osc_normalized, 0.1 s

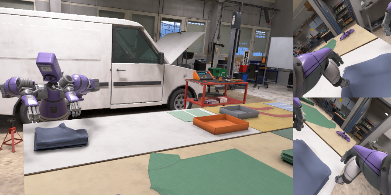R 762 -121 181, 13 2 -99, 95 29 13, 53, tips 15 13 125, 21 81 126, 4 81 126, -13 83 121. L 705 82 181, 13 2 -99, -95 -29 -13, 55, tips 15 -12 124, 21 -82 126, 4 -82 125, -13 -82 122. Base. Camera 2143 -60 615, -89 39 -22, 39 92 5

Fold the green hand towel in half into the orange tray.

[-0.040, -0.035, 0.007, -0.003, 0.019, 0.027, -0.15, 0.000, 0.000, 0.000, 0.000, 0.000, 0.000, 0.000, 0.000, 0.000, 0.000, 0.000, 0.000, -0.078, -0.044, 0.007, -0.001, 0.020, 0.037, -0.15, 0.000, 0.000, 0.000, 0.000, 0.000, 0.000, 0.000, 0.000, 0.000, 0.000, 0.000, 0.000, 0.000, 0.000, 0.000]
